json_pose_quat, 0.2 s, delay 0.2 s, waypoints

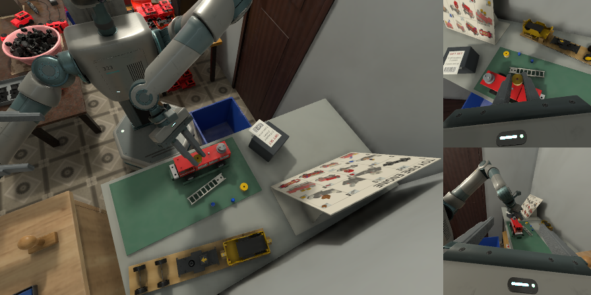R 463 -269 1094, 30 94 -13, 95 -31 -3, 128. L 621 100 940, 59 31 -75, 47 -88 1, 29. Base. Camera 866 8 1556, -36 27 -90, 46 88 8
{"right": {"position": [0.463, -0.269, 1.094], "rotation": [0.397, -0.614, -0.436, -0.526], "gripper": 0.128}, "left": {"position": [0.621, 0.100, 0.940], "rotation": [0.082, -0.907, -0.228, -0.344], "gripper": 0.029}, "base": [0.000, 0.000, 0.000]}

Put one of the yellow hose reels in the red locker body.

{"right": {"position": [0.464, -0.269, 1.094], "rotation": [0.396, -0.614, -0.436, -0.526]}, "left": {"position": [0.600, 0.154, 0.916], "rotation": [0.081, -0.908, -0.224, -0.344], "gripper": 0.019}}
